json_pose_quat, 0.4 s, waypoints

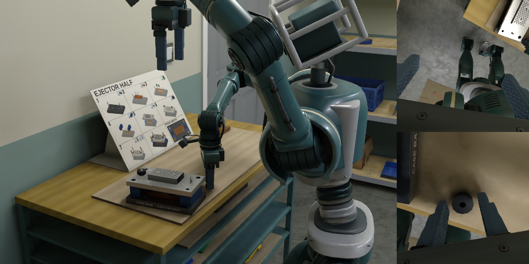R 344 -112 32, 0 0 -100, 36 -93 0, 39. L 347 231 496, 0 0 -100, 0 -100 0, 110. Base. Camera -13 1266 713, 26 -91 -34, -96 -27 0
{"right": {"position": [0.344, -0.112, 0.032], "rotation": [0.001, 0.983, 0.184, 0.000], "gripper": 0.039}, "left": {"position": [0.347, 0.231, 0.496], "rotation": [0.000, -1.000, -0.001, 0.000], "gripper": 0.110}, "base": [0.000, 0.000, 0.000]}

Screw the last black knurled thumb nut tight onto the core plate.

{"right": {"position": [0.345, -0.112, 0.025], "rotation": [0.001, 0.983, 0.183, 0.001]}}
